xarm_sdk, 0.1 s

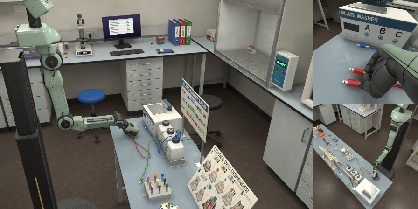R 542 143 6, -7 45 -89, 100 2 -7, 0, tips 22 46 128, 25 66 130, 8 53 76, -13 50 68. Base. Camera 175 -1668 1208, 27 85 -46, 95 -30 1
arm.set_servo_cartesian([541.8, 142.8, 5.9, -175.6, -26.8, 89.2])
arm.set_gripper_position(0)
arm.move_thumb(22.4, 45.5, 128.3)
arm.move_index(25.0, 65.9, 130.0)
arm.move_middle(8.5, 53.5, 76.2)
arm.move_ring(-13.3, 50.5, 67.9)
base.move(0.0, 0.0, 0.0)

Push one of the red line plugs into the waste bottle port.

arm.set_servo_cartesian([545.7, 136.0, 42.5, -176.7, -24.5, 90.1])
arm.move_thumb(23.5, 51.8, 125.7)
arm.move_index(26.0, 60.5, 127.2)
arm.move_middle(8.5, 53.7, 76.1)
arm.move_ring(-13.3, 52.2, 67.3)
base.move(-0.2, 0.0, 0.0)
